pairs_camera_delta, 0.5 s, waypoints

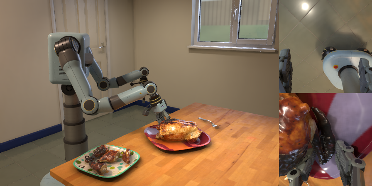R 150 178 1376, 42 89 20, -59 10 80, 36. L 28 61 2004, -3 97 25, 8 25 -96, 104. Camera 1303, -2 -97 -25

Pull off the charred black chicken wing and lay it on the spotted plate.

R: position x=-9 y=-6 z=+8 rotation rx=+0.0 ry=+0.0 rz=-0.1 grip=-3 | L: position x=+0 y=+0 z=+0
